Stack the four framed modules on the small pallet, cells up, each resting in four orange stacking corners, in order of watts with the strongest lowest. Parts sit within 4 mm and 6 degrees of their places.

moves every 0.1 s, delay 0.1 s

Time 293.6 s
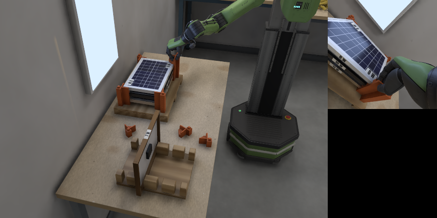C540 R518696599501597523403495524006t514534624i523555625m507556625r489543556e579667644

R500486500i500510500m500509500r501498506
R501486500t501496500r501497507
R501490500r500498506
R500495500r500500504
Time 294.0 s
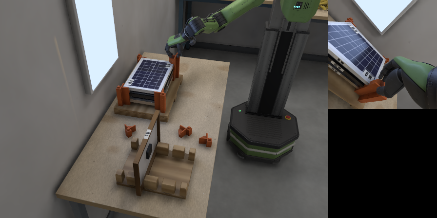C540 R518691599501597523403495524023t514527624i523565625m507565625r490541561e579665643

Rr500500503
hold
hold
B503500504
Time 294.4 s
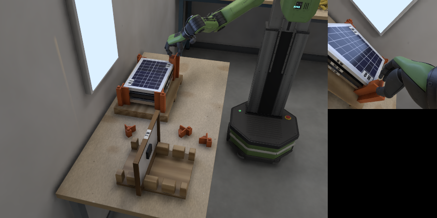C540 R518690599501597523403495524024t515527624i523566625m507566625r490540566e578665643

B512500516
B523501531
R501501495 B534501543
B543502551
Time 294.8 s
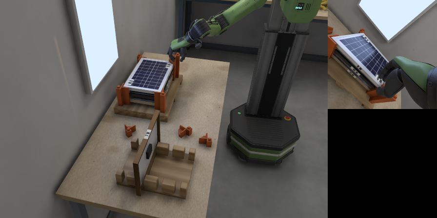C540 R523690579499597523401496516024t515527624i523566625m507566625r490540566e579665631

R501500498 B549502559
B549502563
B547502562
B542502557
